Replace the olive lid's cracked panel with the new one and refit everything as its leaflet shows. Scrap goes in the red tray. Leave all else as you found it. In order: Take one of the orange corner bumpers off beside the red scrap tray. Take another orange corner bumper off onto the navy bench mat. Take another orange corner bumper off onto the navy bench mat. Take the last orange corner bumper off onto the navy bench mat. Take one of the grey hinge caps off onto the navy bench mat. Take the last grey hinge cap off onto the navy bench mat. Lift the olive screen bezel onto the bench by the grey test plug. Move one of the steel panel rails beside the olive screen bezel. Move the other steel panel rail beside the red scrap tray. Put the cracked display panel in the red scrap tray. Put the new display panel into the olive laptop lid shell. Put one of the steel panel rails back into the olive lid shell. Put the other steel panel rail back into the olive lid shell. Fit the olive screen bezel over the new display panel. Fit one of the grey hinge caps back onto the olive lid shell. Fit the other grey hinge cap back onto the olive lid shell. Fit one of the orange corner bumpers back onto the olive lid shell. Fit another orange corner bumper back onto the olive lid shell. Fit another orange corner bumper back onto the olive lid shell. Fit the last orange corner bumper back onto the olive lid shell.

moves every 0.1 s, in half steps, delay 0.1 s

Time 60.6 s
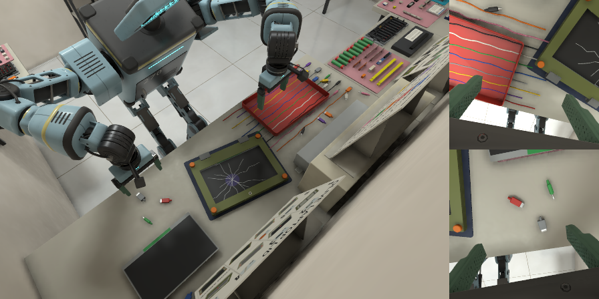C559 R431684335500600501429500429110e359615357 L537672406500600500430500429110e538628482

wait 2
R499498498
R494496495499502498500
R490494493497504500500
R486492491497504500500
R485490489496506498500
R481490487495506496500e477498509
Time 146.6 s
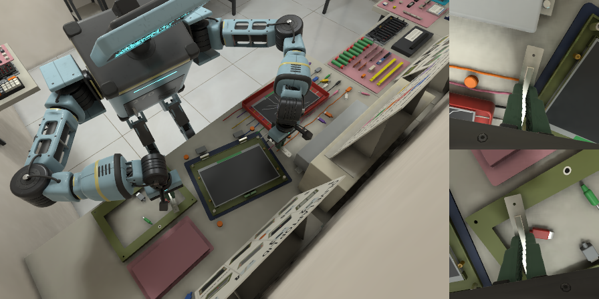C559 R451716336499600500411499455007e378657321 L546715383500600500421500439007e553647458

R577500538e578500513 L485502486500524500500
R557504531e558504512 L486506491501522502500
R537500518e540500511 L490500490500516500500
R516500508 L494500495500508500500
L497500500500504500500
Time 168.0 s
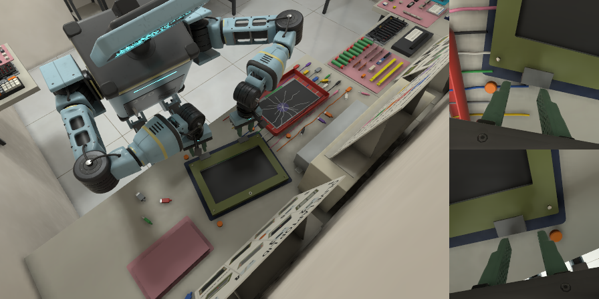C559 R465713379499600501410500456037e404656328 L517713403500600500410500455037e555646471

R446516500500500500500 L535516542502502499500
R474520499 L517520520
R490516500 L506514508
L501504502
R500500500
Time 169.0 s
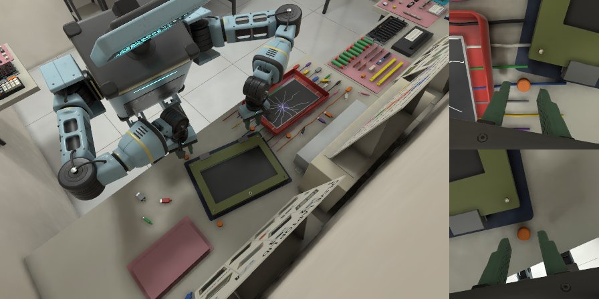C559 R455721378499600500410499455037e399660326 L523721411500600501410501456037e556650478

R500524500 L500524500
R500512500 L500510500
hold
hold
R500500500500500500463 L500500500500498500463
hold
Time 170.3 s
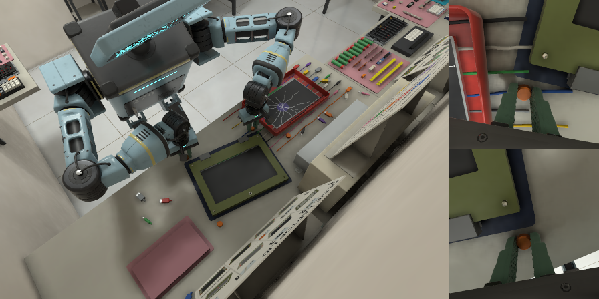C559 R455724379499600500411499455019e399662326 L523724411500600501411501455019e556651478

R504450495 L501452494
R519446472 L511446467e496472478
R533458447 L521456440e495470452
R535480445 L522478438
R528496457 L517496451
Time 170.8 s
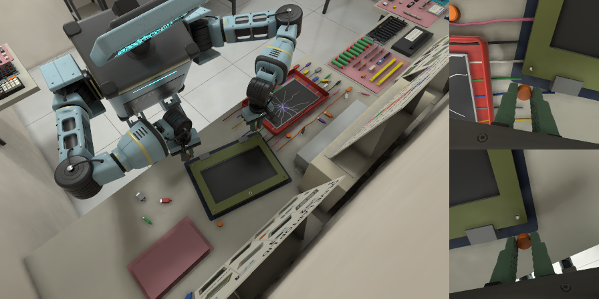C559 R461713370499600500411499455019e398656326 L527713401500600501411501455019e555645470

R515502477 L509502474
hold
R500500500 L500500500
hold
R500502500 L500502500
R500510500 L500512500
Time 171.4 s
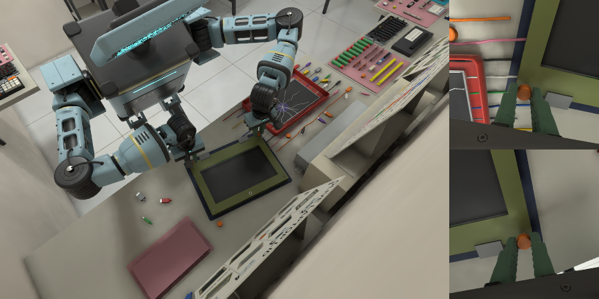C559 R463713367499600500411499455019e398656325 L528714397500600501411501455019e555646468

R498518501e500502500 L500520503500502500500
R498518501 L500518503
R500512500 L500512500
R502508499 L500510497
R500506497 L500506497
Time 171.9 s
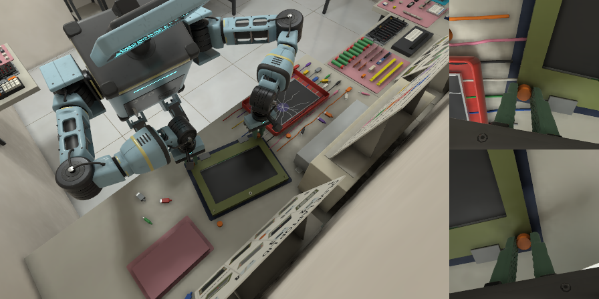C559 R463717367499600500411499455019e398658326 L528718397500600501410501456019e555647467

R500506500 L500504500
L500504500
R500502500
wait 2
R500506500 L500508500
R500512500 L500514500
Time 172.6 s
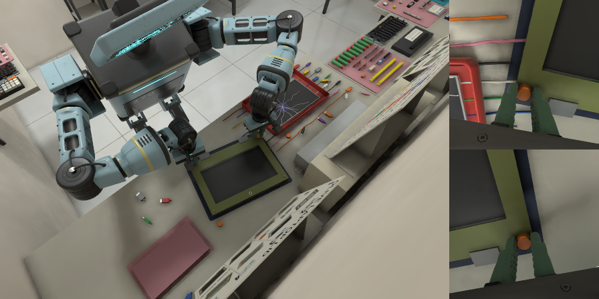C559 R463718367499600500411499455019e398658325 L528718397500600501410501456019e555648467

R500518500 L500520500
R500522500 L500524500
R500522500
R500520500
R500512500 L500514500
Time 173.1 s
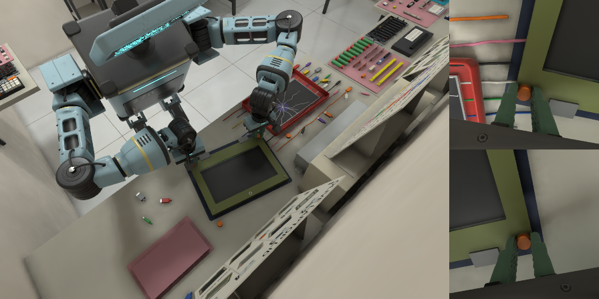C559 R463718367500600499411500455019e398659326 L528718397501600500410501456019e555648467

R500504500 L500504500
R500496500 L500498500
R500490500 L500490500
R500488500
L500494500
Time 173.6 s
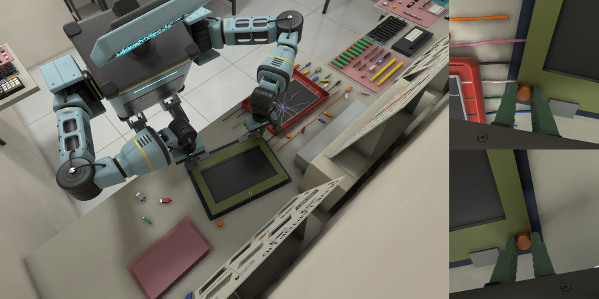C559 R463717367499600500411499455019e397658325 L528717397500600501410501456019e555648467

hold
hold
R500502500 L500504500
R500508500 L500508500e500498500
L500508500e500498500
R500500500500502500518 L500502500500500500518e500500500
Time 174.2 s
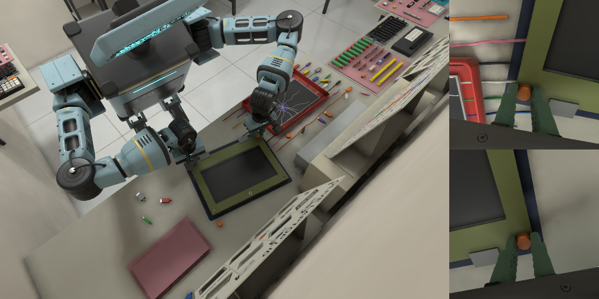C559 R463718367500600499411499455019e398659325 L528718397501600500410501456019e555647467

Le500500500
hold
hold
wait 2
R500484500 L500484500
R504468495 L503468500
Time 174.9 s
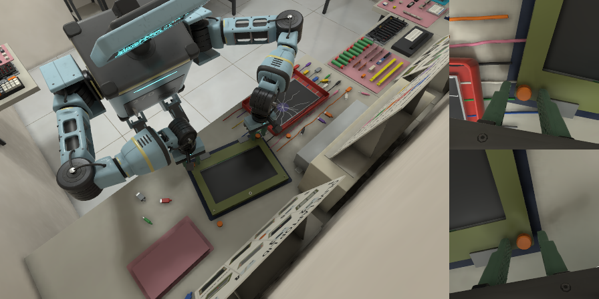C559 R463718367499600500410499456037e397658325 L528718397500600501410501456037e555647467

R517472466 L521472502497500500500
R531486433e497488500 L541484502493500497500
R542494411e500494500 L557494504489500495500
R546500403e507498503 L563500506489500495500
R545502401 L566502507489500495500
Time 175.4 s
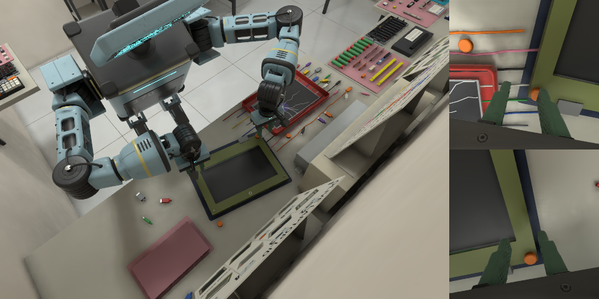C559 R470713351499600500410499456037e398656326 L538713398503600495410500456037e555647476

R546500403 L567500504488500494500
R548502402 L568502505488500494500
R548502402 L563502506488500494500
R545504408 L552506504491500494500e498500524
R541506416 L541510502493500497500
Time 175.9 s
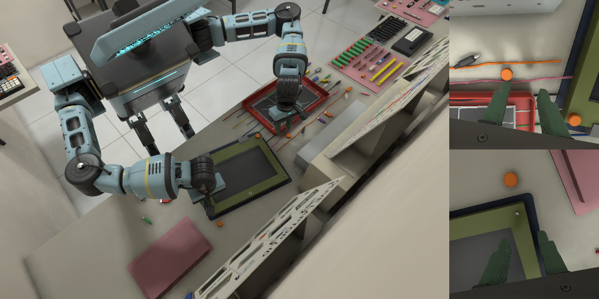C559 R483713324499600501410499456037e408657330 L555714400508598484410500456037e555650485

R530512436 L526512501496500498500
R519522462 L511516502
R509520481 L503510500
hold
hold
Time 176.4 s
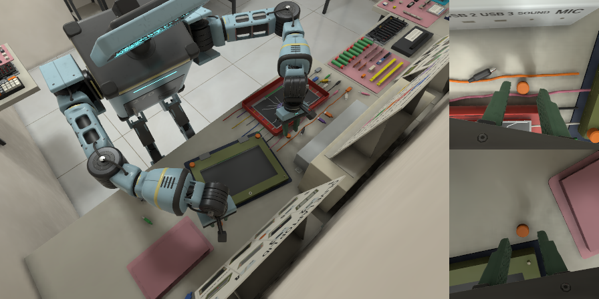C559 R489717312499600500410500456037e415659334 L560717400509598482410500456037e555650486

R503522500 L500520500
R506540501500498500500e506514505 L500538500
R504538502 L500538500500498500500
R502522499 L500524500
R500512500 L498512501
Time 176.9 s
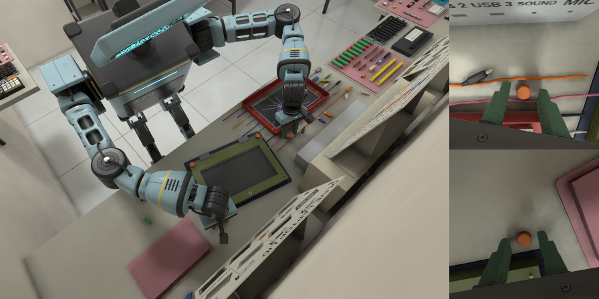C559 R490724312499600500411499455037e416662335 L560723400509598482410500456037e555653485

hold
hold
R500500500500500500463 L500500500500500500463
hold
hold
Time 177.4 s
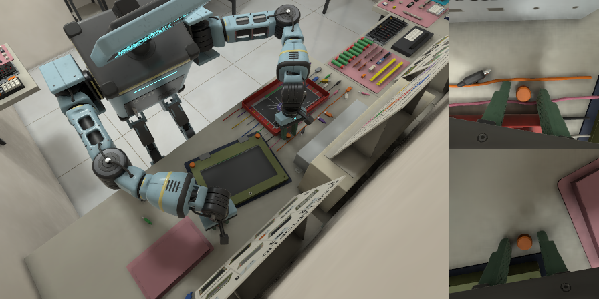C559 R490725312499600500411500455026e416663335 L560724400509598482410500456027e555653485

hold
hold
hold
R500474500 L500474500
R500452500 L500450497
R498454504 L494444477500498500500
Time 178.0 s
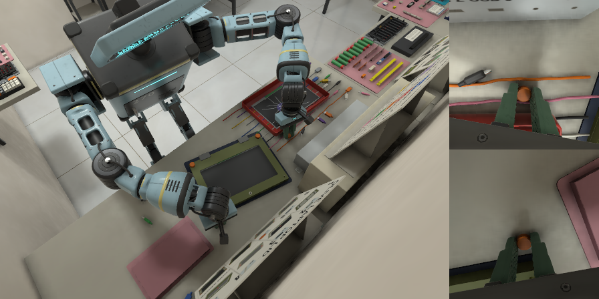C559 R490721312499600500411500455019e416660335 L560720400509598482410500456018e555652486

R494470509 L489454454500494500500e501474453
R492480513 L487474431500490500500e500474428
R491482519 L484492416500486500500
R490490524 L479502412500484500500
R489496525 L480502411499482498500
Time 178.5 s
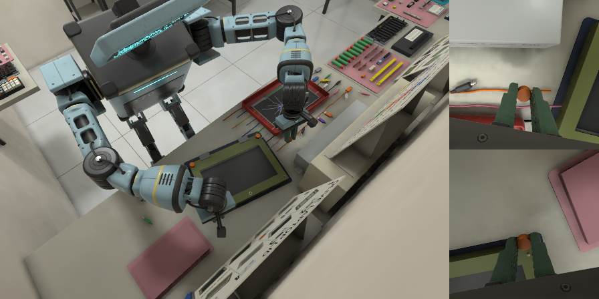C559 R488713316499600500411499455019e412657332 L557713384511598483415500448018e555647466

R489500525 L479502409499482498500
R490502520 L480504411498484501500
R492504516 L482502417498484501500e473500414
R495502514 L482502424499486498500e468498422
R497502510 L485500442499490498500e474500443
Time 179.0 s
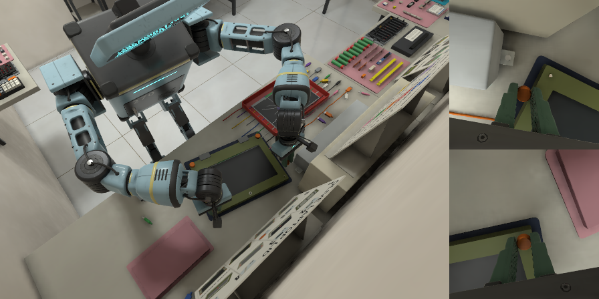C559 R485714321499600500411499455019e408657330 L552713359513598485424500435018e548647441

L492502464499494498500
R500500503 L498500484
hold
hold
hold
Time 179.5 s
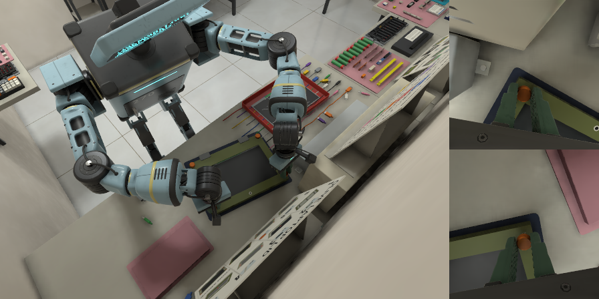C559 R485714323499600500411499455019e408658330 L550713353515598485427501432018e545647437

R500510500 L500510503501498502500
R498518501e497502500 L500518503
R498518501 L500518503
R500510500 L500510500
R500510497 L502508499
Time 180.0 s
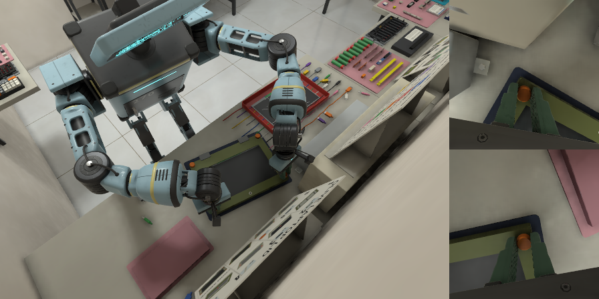C559 R485717323499600500411499455019e408658330 L550717353514598486428500431018e546649437

R502506496 L502506499
R502504499 L500506500
R500504500
hold
hold
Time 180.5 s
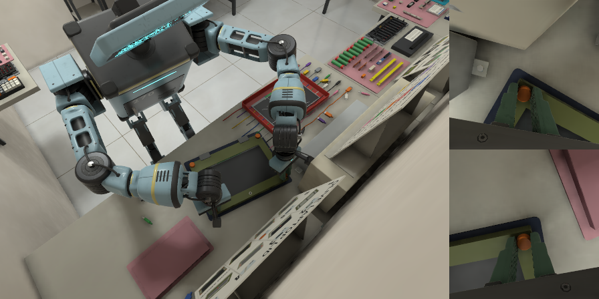C559 R485718322499600500411499455019e408659330 L550718353514598485427500431018e546650436

hold
R500506500 L500508500
R500512500 L500514500
R500518500 L500516500
R500522500500500500500 L500520500
L500522500501500502500
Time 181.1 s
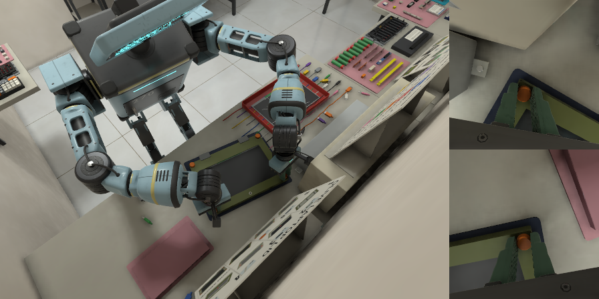C559 R485719322500600499411500455019e408660330 L550718353515598485428500431018e546650436

L500520500
R500512500 L500510500
R500502500 L500502503
R500494500 L500494503
R500488500 L500488503
